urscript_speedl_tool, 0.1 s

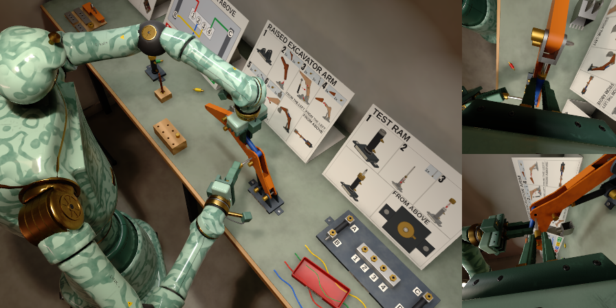R 16 1074 646, 38 6 92, 6 99 -9, 13. L 44 1046 739, 0 100 3, 79 -2 61, 14. Base. Camera 1267, 0 84 54, 100 0 0

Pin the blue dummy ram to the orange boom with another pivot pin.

speedl(in_tool([0.022, -0.003, 0.024, 0.00, 0.00, 0.00]), a=5) # right
rq_move(255) # right
speedl(in_tool([0.000, 0.000, 0.000, 0.03, -0.02, 0.04]), a=5) # left
rq_move(255) # left
set_base([0.000, 0.000, 0.00])
